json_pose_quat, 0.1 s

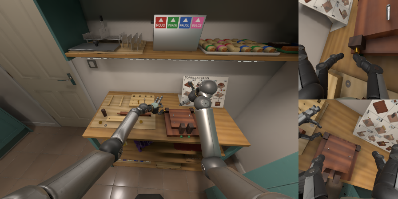R 663 -285 263, 56 -3 -83, 36 -89 28, 125, tips 0 -72 145, 23 102 129, 0 70 147, -23 103 129. L 761 -114 78, 52 -66 -53, -76 -9 -64, 22, tips 0 21 145, 23 -102 129, 0 -19 147, -23 -101 131. Base. Head 0 41. Camera 141 0 727, 75 0 -66, 0 -100 0
{"right": {"position": [0.663, -0.285, 0.263], "rotation": [0.081, 0.930, 0.219, 0.283], "gripper": 0.125, "thumb": [0.000, -0.072, 0.145], "index": [0.023, 0.102, 0.129], "middle": [0.000, 0.070, 0.147], "ring": [-0.023, 0.103, 0.129]}, "left": {"position": [0.761, -0.114, 0.078], "rotation": [0.010, 0.557, -0.676, 0.483], "gripper": 0.022, "thumb": [0.000, 0.021, 0.145], "index": [0.023, -0.102, 0.129], "middle": [0.000, -0.019, 0.147], "ring": [-0.023, -0.101, 0.131]}, "base": [0.000, 0.000, 0.000], "head": [-0.001, 0.717]}

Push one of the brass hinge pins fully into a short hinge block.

{"right": {"position": [0.672, -0.267, 0.257], "rotation": [0.105, 0.905, 0.299, 0.286], "gripper": 0.107, "thumb": [0.000, -0.062, 0.145], "index": [0.023, 0.102, 0.130], "middle": [0.000, 0.061, 0.147], "ring": [-0.023, 0.102, 0.129]}, "left": {"position": [0.761, -0.104, 0.097], "rotation": [0.013, 0.562, -0.672, 0.483], "gripper": 0.031, "thumb": [0.000, 0.027, 0.146], "index": [0.023, -0.102, 0.130], "middle": [0.000, -0.022, 0.147], "ring": [-0.023, -0.104, 0.128]}, "base": [0.000, 0.000, -0.001]}
